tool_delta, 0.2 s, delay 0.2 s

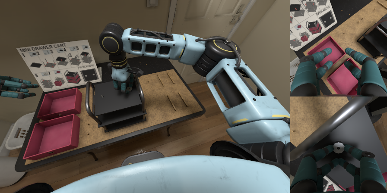R -93 357 303, 0 100 0, -32 0 -95, 19, tips 18 -17 130, 19 18 131, -19 5 127, -19 -5 126. L -479 308 257, 23 82 52, 91 0 -41, 30, tips 19 22 131, 19 -24 131, -19 -23 131, -19 22 131. Base. Camera 586, 0 82 58, 100 0 0

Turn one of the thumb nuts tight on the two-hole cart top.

R501505500500500470486t500503499i500494498m500496498r500503498 L500500500500500500499t500500500i500500500m500499500r500500500 B500500500
